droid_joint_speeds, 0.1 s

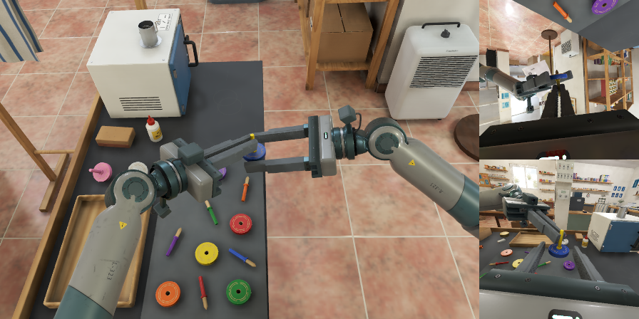R joints 45 -14 -50 78 -113 46 -30, 570 408 165, 7 97 -22, 99 -9 -8, 71. L joints -13 68 17 109 -54 45 127, 564 415 199, 63 -73 -27, 74 67 -9, 7. Torso joints 646. Camera 83 393 773, 61 5 -79, 2 -100 -5

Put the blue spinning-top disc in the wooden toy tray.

[-0.04, 0.12, 0.01, 0.19, -0.02, 0.06, 0.09, 0.44, 0.00, 0.00, 0.00, 0.00, 0.00, 0.00, 0.00, 1.00, 0.000]
